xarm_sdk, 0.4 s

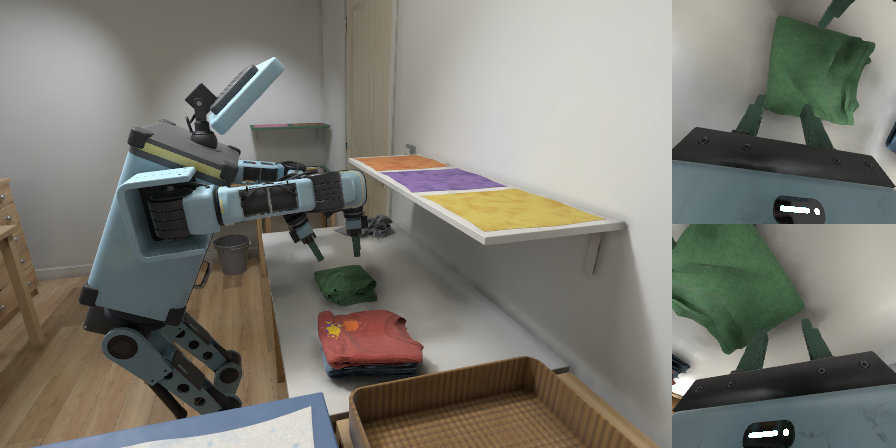R 550 37 97, 10 -5 -99, 30 95 -1, 48. L 415 32 97, 44 -4 -90, 5 -100 7, 49. Base. Camera 232 -1105 598, 20 92 -33, 98 -21 -1
right.set_servo_cartesian([549.6, 36.6, 97.4, -179.2, 6.2, 162.7])
right.set_gripper_position(370)
left.set_servo_cartesian([414.7, 32.4, 97.3, 175.6, -26.2, 4.7])
left.set_gripper_position(380)
base.move(0.0, 0.0, 0.0)

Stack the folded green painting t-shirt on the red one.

right.set_servo_cartesian([549.3, 45.4, 95.5, -175.7, 6.3, 176.6])
right.set_gripper_position(393)
left.set_servo_cartesian([417.1, 40.6, 93.3, 174.0, -25.8, 5.5])
